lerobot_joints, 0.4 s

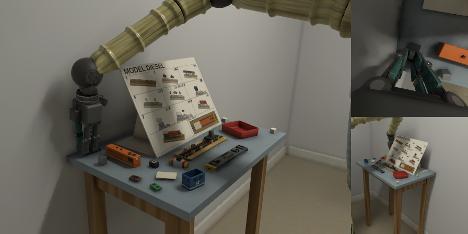R joints 104 16 49 81 -77 -56 -14, 878 -42 32, 15 -5 -99, -94 30 -15, 19. Torso joints 672. Camera 268 616 395, 40 -86 -30, -90 -43 1
{"j1.pos": 104.5, "j2.pos": 16.1, "j3.pos": 49.3, "j4.pos": 80.8, "j5.pos": -77.4, "j6.pos": -55.7, "j7.pos": -14.0, "grip.pos": 17, "t1.pos": 672.5}

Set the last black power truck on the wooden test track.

{"j1.pos": 104.5, "j2.pos": 16.1, "j3.pos": 49.3, "j4.pos": 80.7, "j5.pos": -77.4, "j6.pos": -55.7, "j7.pos": -14.1, "grip.pos": 6, "t1.pos": 672.4}
